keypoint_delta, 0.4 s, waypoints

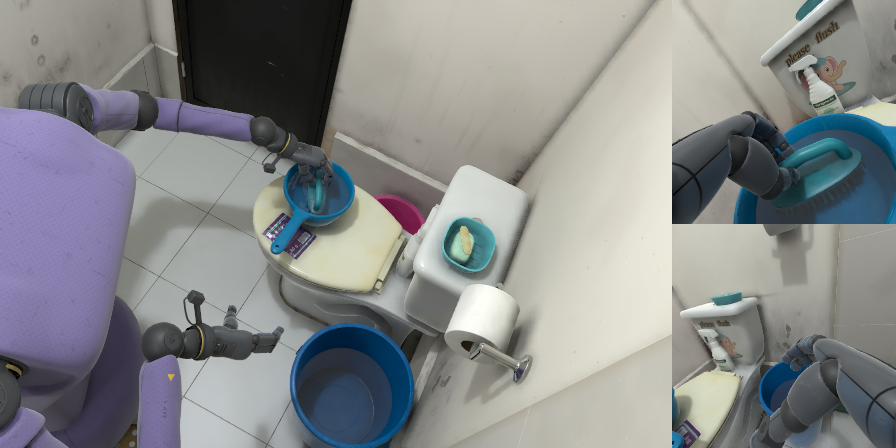R 7 1074 396, 34 66 67, 89 1 -45, 83, tips 17 -11 104, 26 92 106, 7 92 106. L 147 1211 846, 37 91 -17, -93 37 -4, 9, tips 17 -26 105, 26 -51 106, 7 -51 106. Camera 1310, 13 85 50, 99 -16 0

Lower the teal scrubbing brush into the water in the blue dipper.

R500500500499501499499501499t500500500i500500500m500500500 L499516499509496502493503501t504469485i500521488m500513494
